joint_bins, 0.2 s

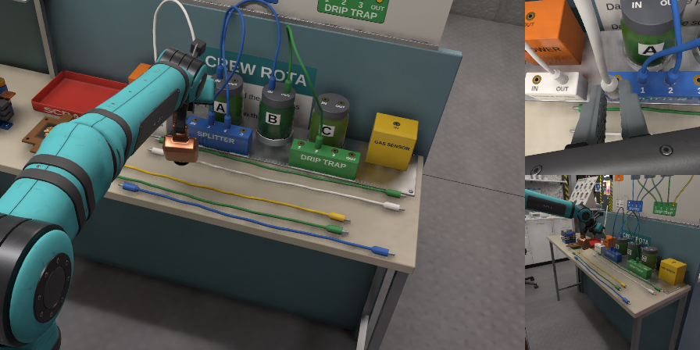R joints -14 5 99 14 32 161, 828 224 155, 64 29 -71, 41 -91 0, 14. Camera -41 -331 860, 69 29 -67, 45 -89 7

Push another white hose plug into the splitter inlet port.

127 135 127 129 122 127 1
